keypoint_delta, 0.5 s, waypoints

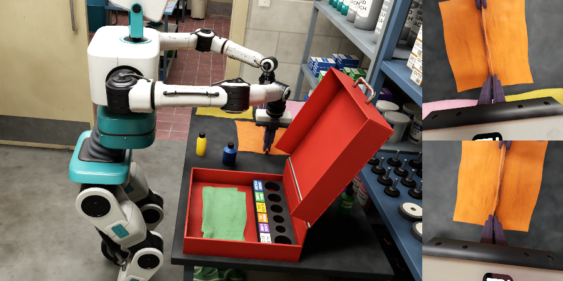R 285 765 1267, 0 99 14, 100 -1 0, 3. L 286 765 1468, 1 99 -14, -100 1 1, 5. Base. Camera 780, 4 51 86, 100 -9 0

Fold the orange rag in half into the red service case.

R501503500505500500496500500 L501503500503500500493500500
